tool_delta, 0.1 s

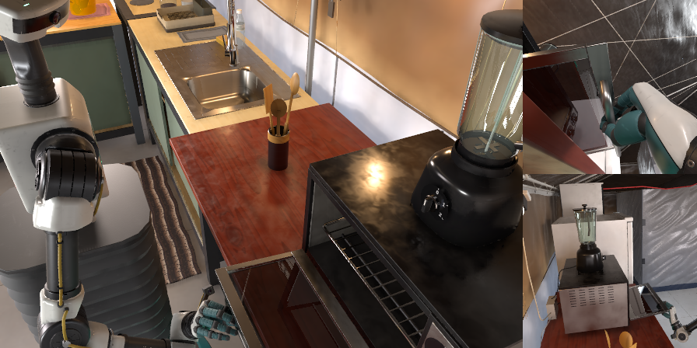R -50 848 552, 88 -23 -42, -30 -95 -12, 0, tips 18 39 123, 20 48 124, 5 56 124, -13 51 121, -28 51 109. Camera 886, 0 62 79, 100 0 0

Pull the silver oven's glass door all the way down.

R494480494499498502500t500536479i500484491m500489495r501495498l500501499
